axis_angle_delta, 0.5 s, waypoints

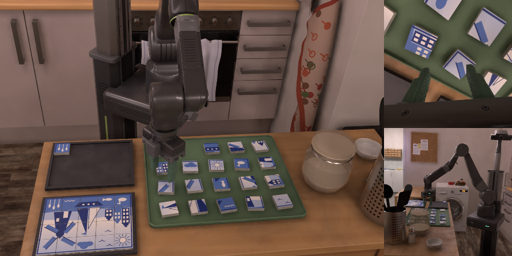R 284 -454 55, -1 0 -100, 94 -35 -1, 54. Base. Camera 659 -1194 825, -30 74 -60, 91 41 6

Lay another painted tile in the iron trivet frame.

position: 17.8 0.5 -1.1; rotation: 0.00 -0.01 -1.00 30.0
base: 0.0 0.0 0.0
